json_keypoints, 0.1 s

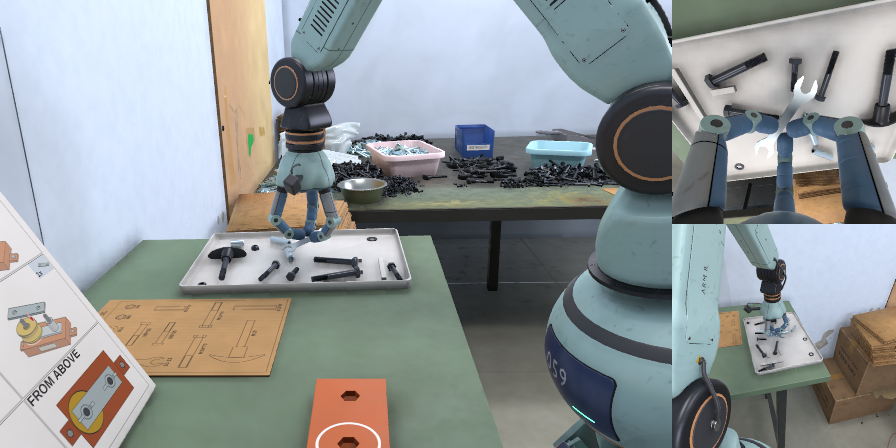R 330 -310 50, 2 -2 -100, 66 -75 3, 9, tips 0 -15 133, 9 6 131, -9 6 131. Base. Camera 416 561 351, -14 -94 -30, -99 16 -3
{"arm": {"points": [327.9, -307.1, 169.7, 320.8, -298.6, 49.4, 339.8, -320.4, 50.2], "thumb": [0.0, -15.4, 133.1], "index": [9.2, 6.5, 131.0], "middle": [-8.7, 6.4, 131.1]}, "base": [0.0, 0.0, 0.000]}

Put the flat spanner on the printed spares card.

{"arm": {"points": [365.6, -269.6, 169.7, 359.1, -264.5, 49.3, 381.0, -276.8, 50.2], "thumb": [0.0, -12.6, 131.4], "index": [8.3, 4.9, 130.1], "middle": [-8.1, 4.8, 130.2]}}
